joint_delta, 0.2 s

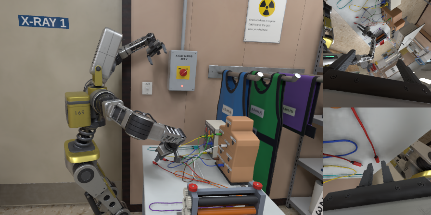R joints 96 88 -120 114 -60 64 -94, 289 -291 866, -15 58 -80, -97 -26 0, 22. L joints 143 20 -118 48 0 93 -111, 438 46 1391, -10 -78 -62, 51 -58 64, 110. Torso joints 399. Base. Camera -197 -1172 1385, 47 85 -23, 88 -48 4

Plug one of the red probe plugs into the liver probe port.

R496495500516492486518500 B500500500
